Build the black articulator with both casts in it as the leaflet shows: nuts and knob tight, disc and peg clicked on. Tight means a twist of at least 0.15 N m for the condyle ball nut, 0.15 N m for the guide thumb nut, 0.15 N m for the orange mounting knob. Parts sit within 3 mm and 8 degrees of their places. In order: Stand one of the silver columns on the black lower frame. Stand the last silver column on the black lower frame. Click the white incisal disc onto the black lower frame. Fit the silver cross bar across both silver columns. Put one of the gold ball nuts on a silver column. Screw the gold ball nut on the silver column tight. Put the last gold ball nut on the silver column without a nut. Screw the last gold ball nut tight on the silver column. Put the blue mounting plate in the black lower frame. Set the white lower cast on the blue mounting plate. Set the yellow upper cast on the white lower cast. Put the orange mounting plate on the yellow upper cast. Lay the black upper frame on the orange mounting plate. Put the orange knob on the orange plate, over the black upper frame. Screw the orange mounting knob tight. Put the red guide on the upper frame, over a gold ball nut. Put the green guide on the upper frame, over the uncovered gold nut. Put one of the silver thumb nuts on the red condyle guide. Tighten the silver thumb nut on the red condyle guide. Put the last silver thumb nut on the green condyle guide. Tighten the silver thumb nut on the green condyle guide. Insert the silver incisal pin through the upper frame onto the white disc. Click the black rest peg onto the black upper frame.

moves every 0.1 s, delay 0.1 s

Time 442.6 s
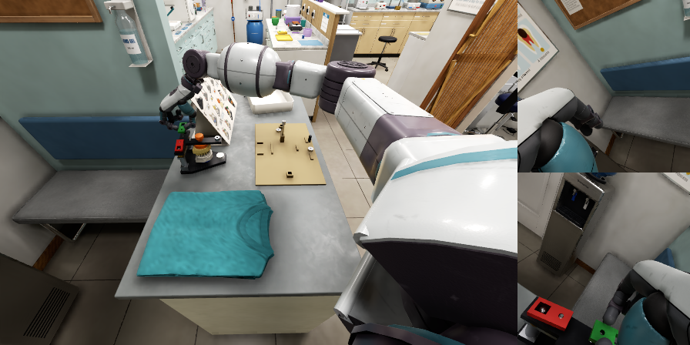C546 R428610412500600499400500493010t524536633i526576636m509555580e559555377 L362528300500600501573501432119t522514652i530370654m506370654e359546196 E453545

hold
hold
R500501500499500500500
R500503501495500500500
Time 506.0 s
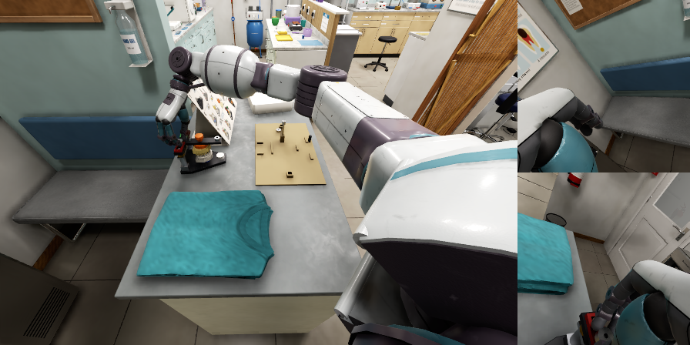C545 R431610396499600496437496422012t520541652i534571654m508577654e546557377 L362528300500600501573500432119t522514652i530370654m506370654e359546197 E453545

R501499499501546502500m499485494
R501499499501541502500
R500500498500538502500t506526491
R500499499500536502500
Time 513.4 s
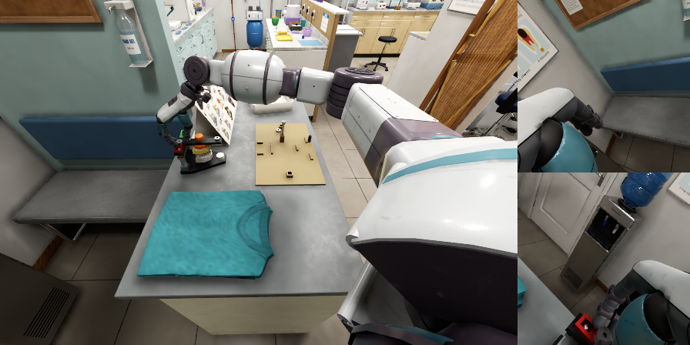C546 R430610396495600499404495472013t520541652i534574654m509575654e565558376 L362528300500600501573500432119t522514652i530370654m506370654e359546196 E453545

R500499500500509500500
hold
hold
hold
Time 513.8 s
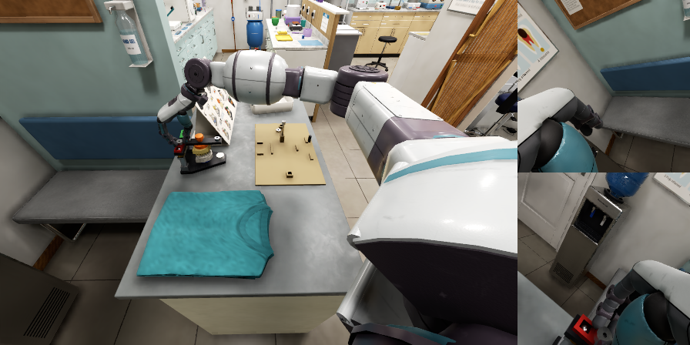C545 R430610396495600499402495482013t520541652i534574654m509575654e567557376 L362528300500600501573500432119t522514652i530370654m506370654e359546196 E453545

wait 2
R500499500500504500500
R500499500500508501500
R500499500500510501500
R500499500500510500500
R500499500500509500500
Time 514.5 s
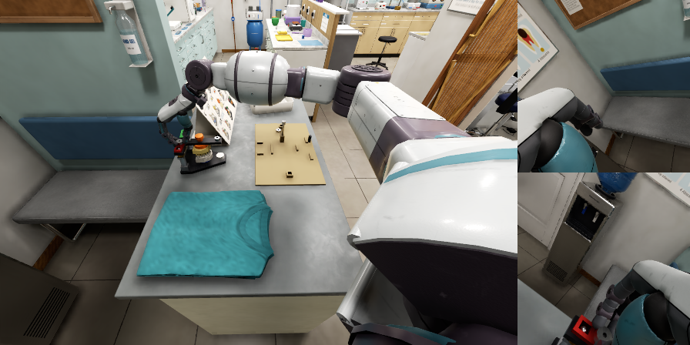C545 R430610396495600499401495490013t520541652i534574654m509575655e569556375 L362528300500600501573501432119t522514652i530370654m506370654e359546196 E453545

R500499500500509500500e505494500
hold
hold
Rt507526491m499485493
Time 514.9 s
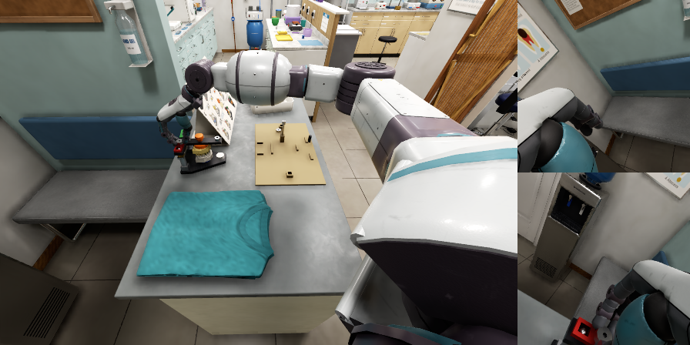C545 R431610396495600500400495501013t519541652i534573654m509575655e571555375 L362528300500600501573500432119t522514652i530370654m506370654e359546196 E453545

hold
hold
R500500501500504500500
R500500501500508500500
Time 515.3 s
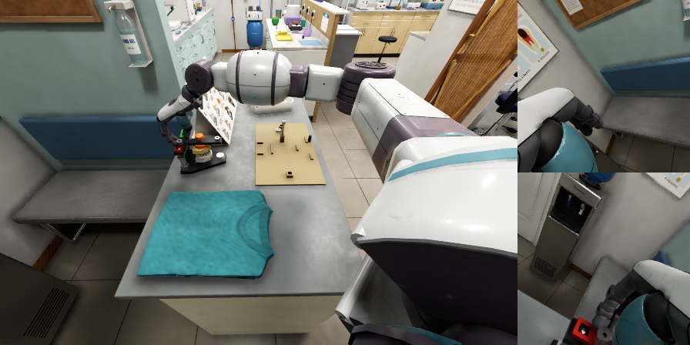C545 R431610396495600500400495500013t520541652i534573654m508575655e571555375 L362528300500600501573501432119t522514652i530370654m506370654e359546196 E453545

R500499501500510500500
R500499501501509500500
hold
R500500501500503500500
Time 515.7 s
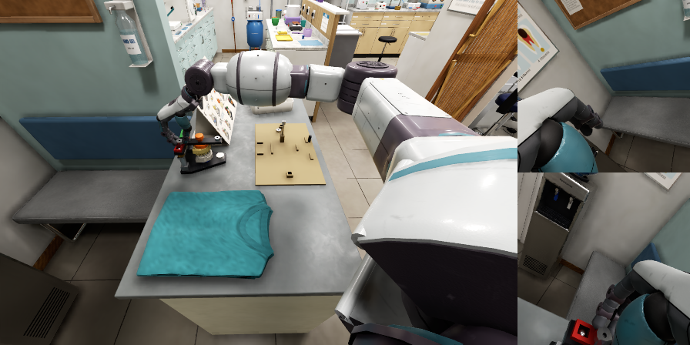C545 R430610396495600501401495511013t520541652i534573654m508575654e571554375 L362528300500600501573501432119t522514652i530370654m506370654e359546197 E453545

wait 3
Rt504514496i499494498m500493497
Rt501500500i500499500m500499500
Rt500499500i500501500m500501500
hold
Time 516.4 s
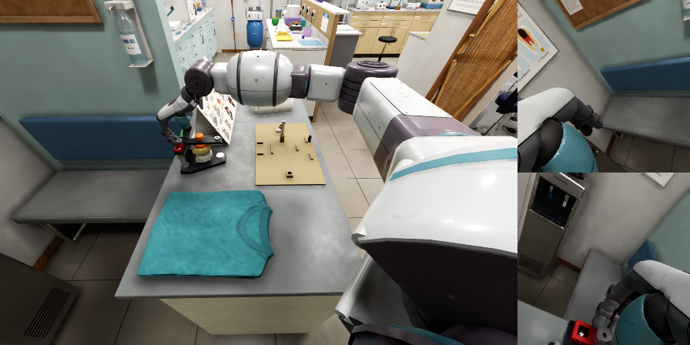C545 R430610396495600501401495513015t520540653i534574654m509575655e572554375 L362528300500600501573501432119t522514652i530370654m506370654e359546197 E453545

Rt500500499i499501500m500501500
Ri499501500
Rt500496500i500505500m500505500
Rt501492500i500509499m500508499
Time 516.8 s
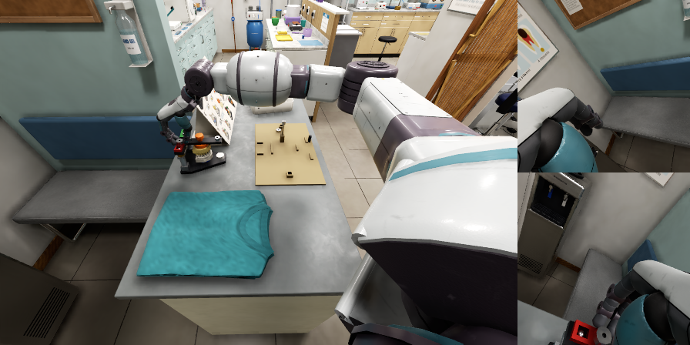C545 R430610396495600501401495514019t520538652i534577655m509577655e572554375 L362528300500600501573501432119t522514652i530370654m506370654e359546197 E453545

Rt501494501i500509500
Rt501497501i500504500m500503500
hold
hold
R500499500
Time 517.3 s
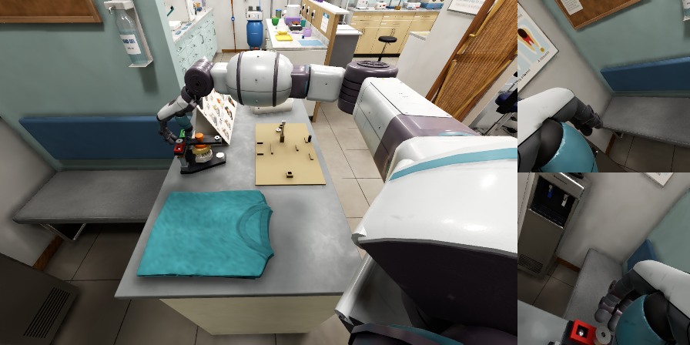C545 R430610396495600501401495514033t521531653i534585654m509584655e572554375 L362528300500600501573501432119t522514652i530370654m506370654e359546197 E453545

hold
hold
hold
R501492500
R503477502
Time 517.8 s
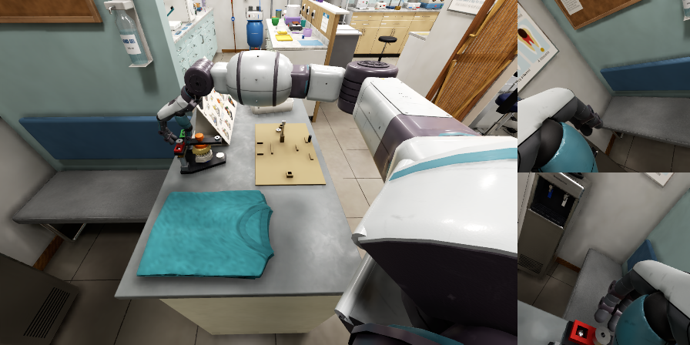C545 R430610396495600501401495514033t521531653i534585654m509584655e572554375 L362528300500600501573501432119t522514652i530370654m506370654e359546197 E453545

R514470508
R530476519e523488496
R544490527500500499500e533491493
R550501532e535495491
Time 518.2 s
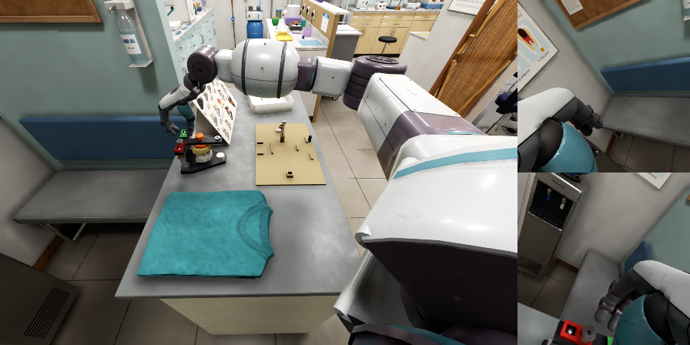C545 R436601400495600501401495514033t521531653i534585654m509584655e577551375 L362528300500600501573500432119t522514652i530370654m506370654e359546197 E453545

R551510532
R550513532499500499500
R549515531
R548514531
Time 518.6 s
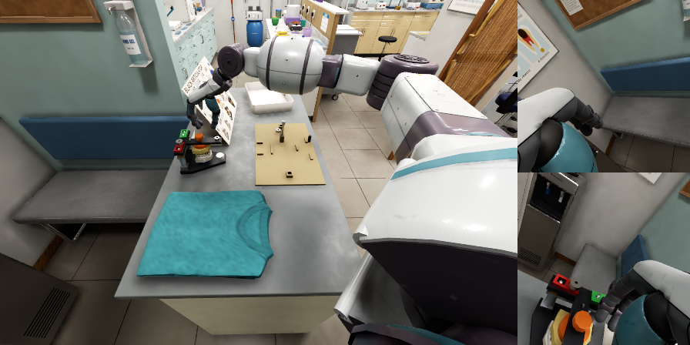C546 R456603412496600501401496514033t521531653i534585654m509584655e590550370 L362528300500600501573501432119t522514652i530370654m506370654e359546196 E453545

R549514531500500499500
R550515530e523497490
R550515531500500498500e518496492
R549514531e517497492
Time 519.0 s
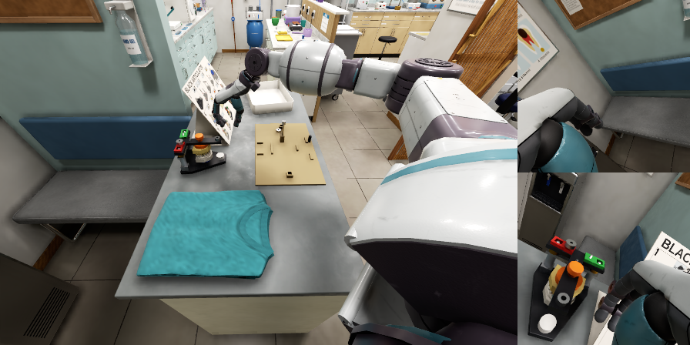C545 R476609425497600501401497513033t521531653i534585654m509584655e601550366 L362528300500600501573501432119t522514652i530370654m506370654e359546196 E453545

R549514531
R549515531500500499500
R549514531
R549515530
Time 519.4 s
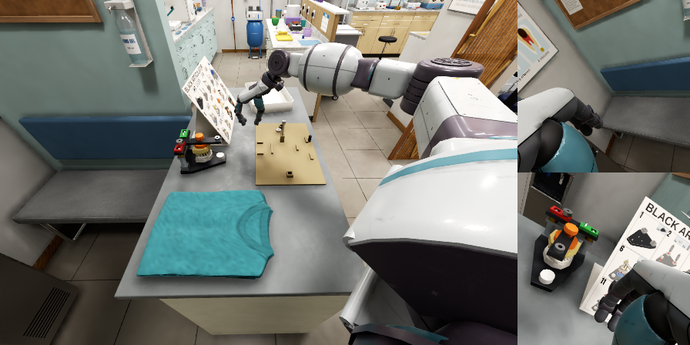C545 R496615438498600501401498513033t521531653i534585654m509584655e608549363 L362527300500600501573501432119t522514652i530370654m506370654e359546197 E453545

R549515530500500498500
R548515530
R544517528
R538518524500500499500e497502501
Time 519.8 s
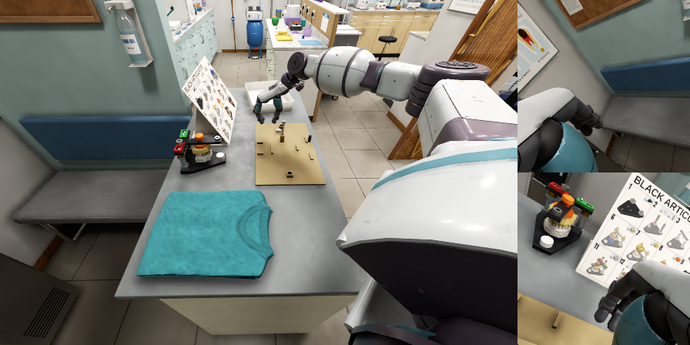C545 R516621450499600500401499513033t521531653i534585654m509584655e610551362 L362527300500600501573501432119t522514652i530370654m506370654e359546197 E453545

R528519518e494502504
R516519511
R507517504500500499500
R502507502
